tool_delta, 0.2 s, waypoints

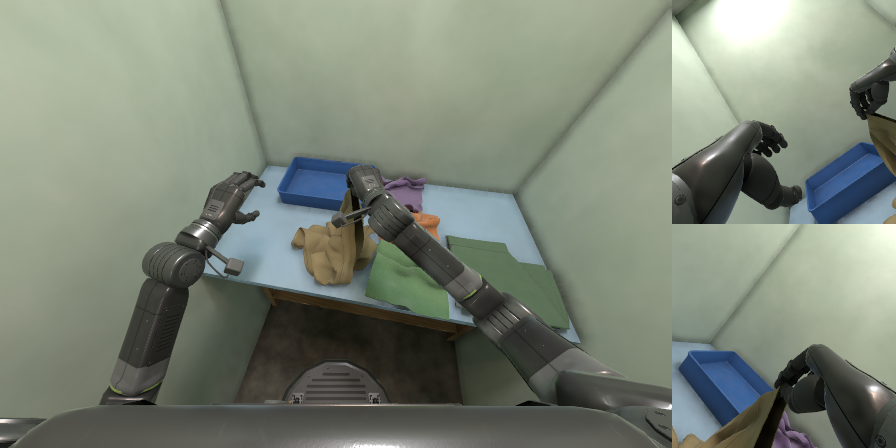R 46 423 492, -16 76 63, -19 -65 74, 0, tips 11 50 120, 21 52 124, 4 57 127, -12 50 122, -28 51 109. L -193 383 398, 28 60 75, -21 80 -56, 59, tips 15 -10 125, 21 -84 125, 4 -84 125, -13 -84 122, -27 -86 109. Base. Head 0 50. Camera 666, 0 77 64, 100 0 0

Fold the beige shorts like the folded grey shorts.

R500499500501503496500t508521488i498485493m501489493r500500500l500501500 L524523508491500500497t500498500i500502500m500502500r500501500l500501500 B500500500 E501500
